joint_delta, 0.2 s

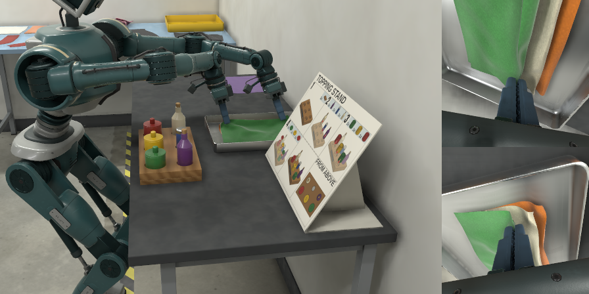R joints 96 -11 -102 69 -96 79 63, 486 130 847, 28 -3 -96, -31 95 -12, 2. L joints 83 33 -84 65 82 -62 -131, 670 200 847, 40 -21 -89, -22 92 -32, 2. Torso joints 290. Base. Camera 747 -1400 1448, -16 90 -41, 98 18 1

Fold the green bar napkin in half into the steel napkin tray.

R497488496491497501506498 L496505500503499503498498 B500500500
